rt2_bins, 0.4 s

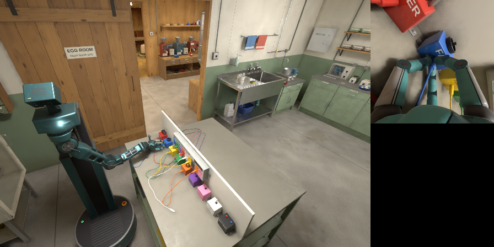R -54 649 890, 1 95 -31, 87 15 48, 6, tips 0 -10 150, 11 7 150, -10 6 150. Base. Camera 1079 210 1943, -71 42 -56, 49 87 3

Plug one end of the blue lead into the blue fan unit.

0 128 134 128 136 128 128 203 129 128 129 128 128 127 128 128 128 128 128 128
